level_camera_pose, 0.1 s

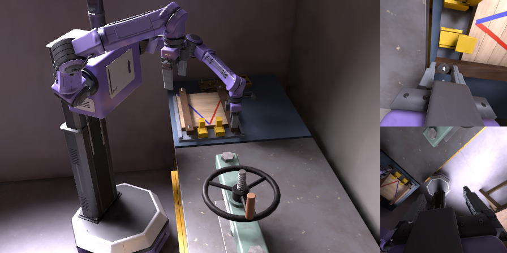R -58 648 1217, 0 100 0, -40 0 -92, 94. L 195 1116 1641, 0 100 0, -7 0 100, 41. Base. Camera 1197, -1 57 82, 100 1 0
R485662554500600500460500408094 L549779660500600500493500600041 B500500500

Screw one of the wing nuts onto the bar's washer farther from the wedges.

L549778660500600500493500600041
